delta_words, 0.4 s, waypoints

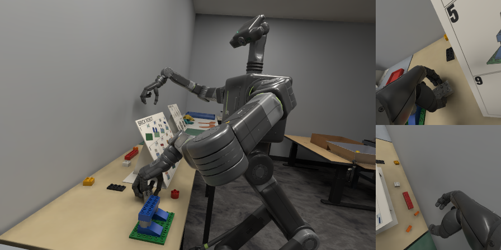R -232 78 1200, 1 100 0, -88 0 -47, 49, tips 15 15 124, 24 79 125, 6 79 125, -10 40 66, -21 39 59. L -107 366 631, 0 100 -1, 96 0 27, 38, tips 16 -20 124, 23 -72 125, 6 -74 125, -10 -40 66, -21 -39 60. Base. Camera 390, 2 16 99, 100 -10 0

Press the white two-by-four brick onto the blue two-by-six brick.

R close 1t500500500r500500500l500500499 L down 4 tipaway 0 close 13t500494500i500507500m500507500r500500499l500500500
